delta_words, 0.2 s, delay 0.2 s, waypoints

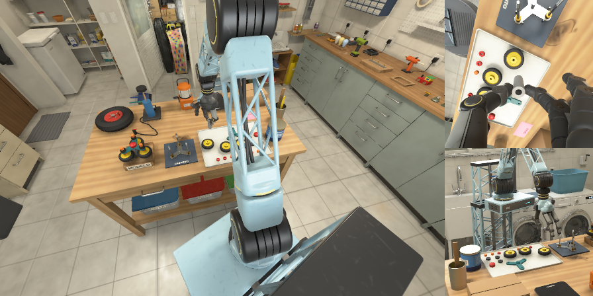R -73 641 760, 0 100 0, -59 0 81, 18, tips 0 -22 175, 30 94 176, 0 19 177, -30 95 176. Camera 1711, 0 76 65, 100 0 0

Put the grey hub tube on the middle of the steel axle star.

R left 90 near 46 tipaway 0 close 14t500510497i500500500m500484494r500500500
